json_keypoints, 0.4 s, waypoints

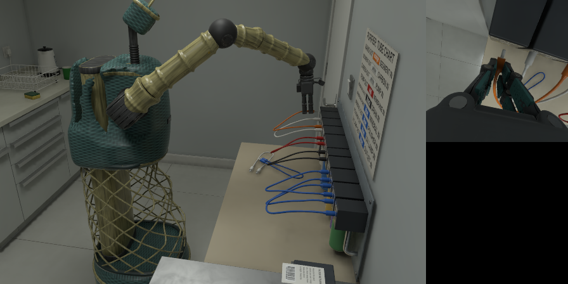R 864 137 1059, 13 -2 -99, -4 -100 1, 13. Base. Camera 673 -1685 1688, -14 90 -41, 99 15 0
{"arm": {"points": [848.7, 139.0, 1178.4, 864.7, 153.3, 1059.2, 863.3, 120.8, 1059.6]}, "base": [0.0, 0.0, 0.000]}

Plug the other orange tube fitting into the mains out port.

{"arm": {"points": [851.7, 139.4, 1164.1, 867.5, 147.5, 1045.0, 866.6, 127.4, 1045.2]}, "base": [0.1, 0.0, 0.000]}
